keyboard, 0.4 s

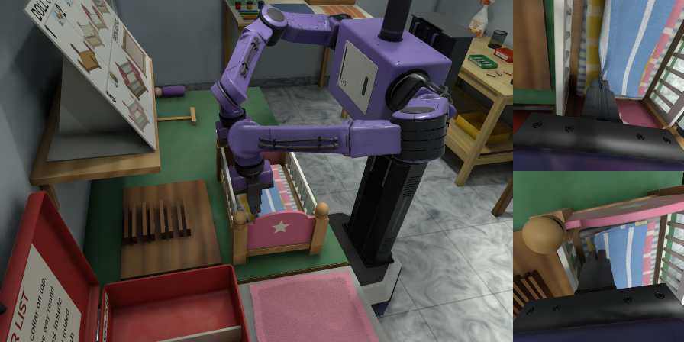R -13 674 876, 14 99 3, 97 -14 20, 3. L 32 681 692, 14 99 3, 97 -14 20, 3. Base. Camera 793, 3 63 77, 100 -5 0

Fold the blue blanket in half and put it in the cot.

R> f7 z2 L> a1 f4 x3
